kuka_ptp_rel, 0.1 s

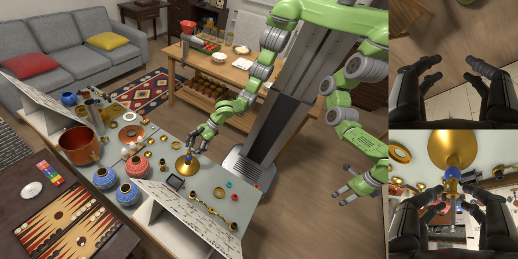R joints 3 5 8 102 139 95 80, 600 -275 151, 55 -24 -80, 39 92 -1, 31, tips 18 -23 146, 18 24 146, -18 22 146, -18 -22 146. L joints 30 -28 86 51 128 138 66, 414 390 183, 0 0 -100, -86 52 0, 42, tips 18 29 146, 18 -29 147, -18 -29 147, -18 29 147. Torso joints 738. Base. Camera 1093 6 883, -60 -35 -72, -58 81 10

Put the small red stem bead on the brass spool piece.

R: PTP_REL {A1 -1.97, A2 -1.21, A3 0.78, A4 1.26, A5 -1.38, A6 2.78, A7 -0.72}
L: PTP_REL {A1 -0.03, A2 0.09, A3 -0.05, A4 -0.06, A5 0.00, A6 -0.01, A7 0.04}
L: GRIP(41.9)
